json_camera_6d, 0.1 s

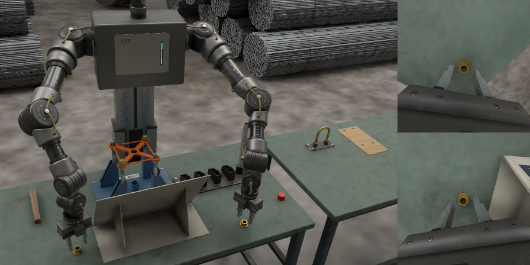R -442 403 1531, -6 84 55, 76 -31 57, 45. L 188 343 1702, -6 84 54, 72 42 -56, 45. Base. Camera 1230, 7 -84 -54
{"right": {"position": [-0.442, 0.403, 1.531], "rotation": [-0.649, -0.450, 0.614, 0.758, -0.315, 0.571], "gripper": 0.045}, "left": {"position": [0.188, 0.343, 1.702], "rotation": [0.693, -0.353, 0.628, 0.718, 0.415, -0.559], "gripper": 0.045}, "base": [0.000, 0.000, 0.000]}

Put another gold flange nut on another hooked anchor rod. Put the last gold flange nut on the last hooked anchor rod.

{"right": {"position": [-0.444, 0.418, 1.540], "rotation": [-0.649, -0.448, 0.615, 0.758, -0.312, 0.573], "gripper": 0.045}, "left": {"position": [0.186, 0.358, 1.711], "rotation": [0.705, -0.343, 0.621, 0.706, 0.419, -0.570], "gripper": 0.045}, "base": [0.000, 0.000, 0.000]}
